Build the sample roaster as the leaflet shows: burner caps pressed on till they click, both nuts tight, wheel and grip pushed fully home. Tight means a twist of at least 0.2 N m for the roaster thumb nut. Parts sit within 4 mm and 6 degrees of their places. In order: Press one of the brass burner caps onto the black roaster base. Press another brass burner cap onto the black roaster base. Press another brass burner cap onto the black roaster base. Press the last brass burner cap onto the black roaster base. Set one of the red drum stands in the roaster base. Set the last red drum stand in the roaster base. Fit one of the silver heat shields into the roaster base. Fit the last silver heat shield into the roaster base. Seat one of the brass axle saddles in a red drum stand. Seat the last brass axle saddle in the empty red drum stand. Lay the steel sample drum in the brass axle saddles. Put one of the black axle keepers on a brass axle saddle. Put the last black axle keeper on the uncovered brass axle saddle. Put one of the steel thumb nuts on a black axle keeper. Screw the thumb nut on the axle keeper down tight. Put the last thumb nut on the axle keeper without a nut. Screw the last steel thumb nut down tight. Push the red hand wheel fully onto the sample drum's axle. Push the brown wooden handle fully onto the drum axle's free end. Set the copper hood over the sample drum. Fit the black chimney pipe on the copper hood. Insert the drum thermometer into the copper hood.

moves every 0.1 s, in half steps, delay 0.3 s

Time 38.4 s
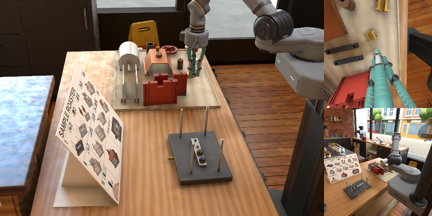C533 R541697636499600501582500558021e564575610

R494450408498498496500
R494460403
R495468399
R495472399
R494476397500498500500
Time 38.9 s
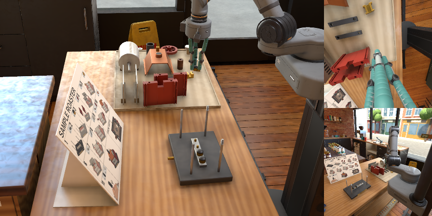C533 R540681613500600501581500558021e569562588

R494480397
R494482397
R494484397497498499500
R495484396
R494484397
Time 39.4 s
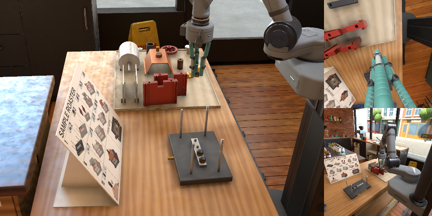C533 R539675587500600501581499559021e573558571

R494484397
R494486397
R495490396500498500500
R495496396
R494504397
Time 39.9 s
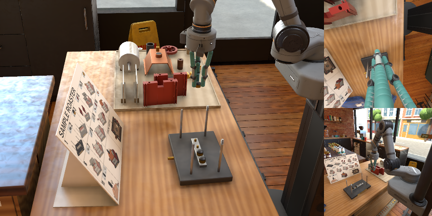C533 R537670555500600500580500560021e579556550

R494514397
R494528401498498501500
R492544409
R496564425
R497578442
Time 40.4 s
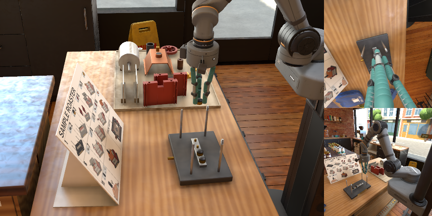C533 R536672529501600501580499560021e579558538

R496578464
R497570484
R498554496
R499536503
R499520503
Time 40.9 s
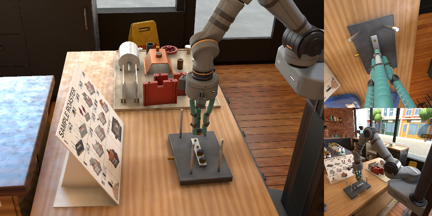C533 R535690513501600501579499561021e569569525

R501512502
hold
R500502500
hold
hold
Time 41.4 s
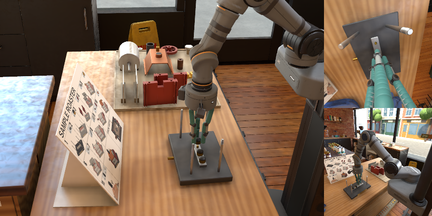C533 R535698512500600500579500561021e565575523

R501506502
R503512501500498500500
R503514501
R500512500
R500510500
R500508500
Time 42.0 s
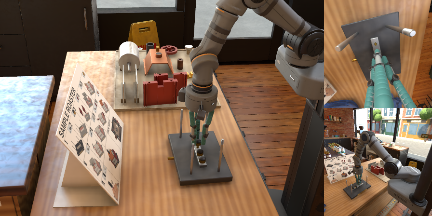C533 R535700513500600500579500562021e564576522

R500508500
R500510500
R500510500e505510497
R500510500e505510497
R501512502e496508500
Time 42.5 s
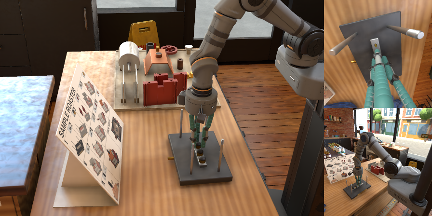C533 R535703512500600500579500562021e563578522

R501514502
R501516502
R501514502
R501506502
R501500502
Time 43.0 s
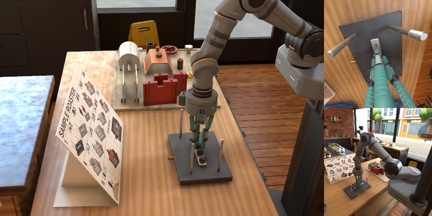C533 R535704512500600500579500562021e563579522

R501496502
R501492502
hold
hold
R501498502
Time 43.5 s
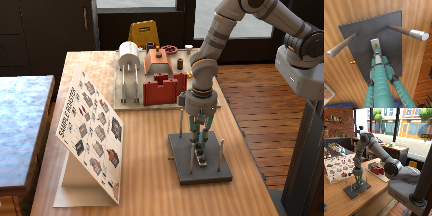C533 R535704512500600500579500562021e563579522

hold
hold
R501498502500500500500
R500500500
hold
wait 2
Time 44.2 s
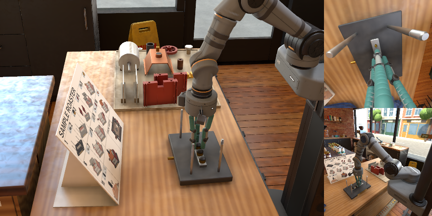C533 R535704512500600500579500562021e563579522

R500500500500500500510
R500500500500500500508
hold
hold
R500498500
